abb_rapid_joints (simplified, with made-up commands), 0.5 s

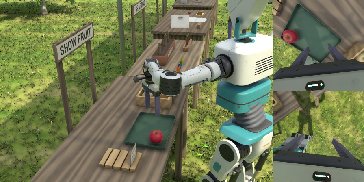R joints -10 132 27 103 -47 92 -152, 377 -341 326, 0 0 -100, 0 -100 0, 128. L joints 60 104 -63 129 94 -84 -70, 279 430 104, 0 0 -100, 99 -11 0, 86. Torso joints 380. Base. Camera -846 1275 926, 74 -50 -45, -57 -82 -4
T_ROB_R: MoveAbsJ [-10.1,131.7,27.3,102.7,-47.1,92.0,-152.4], v10, fine, tool0;
T_ROB_R: g_MoveTo 128.0;
T_ROB_L: MoveAbsJ [60.3,104.5,-63.0,129.5,94.3,-83.9,-70.0], v10, fine, tool0;
T_ROB_L: g_MoveTo 85.6;
Set_torso [379.8];
Set_base [0.0,0.0,0.0];

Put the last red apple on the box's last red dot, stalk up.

T_ROB_R: MoveAbsJ [-10.1,131.7,27.4,102.7,-47.2,91.9,-152.4], v10, fine, tool0;
T_ROB_L: MoveAbsJ [63.5,129.7,-76.6,132.6,97.6,-73.5,-92.7], v300, fine, tool0;
